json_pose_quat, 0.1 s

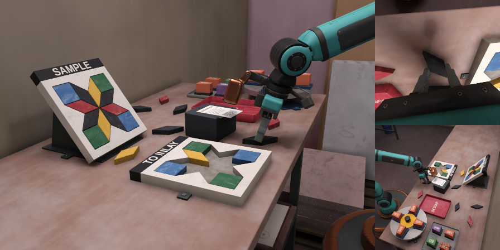R 400 335 26, 26 13 -96, -45 89 0, 37. Camera -80 1077 367, 68 -65 -34, -70 -71 -3
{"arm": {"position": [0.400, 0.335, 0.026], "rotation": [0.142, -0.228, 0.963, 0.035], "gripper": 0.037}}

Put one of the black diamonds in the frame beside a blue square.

{"arm": {"position": [0.400, 0.337, 0.034], "rotation": [0.143, -0.228, 0.963, 0.035], "gripper": 0.029}}
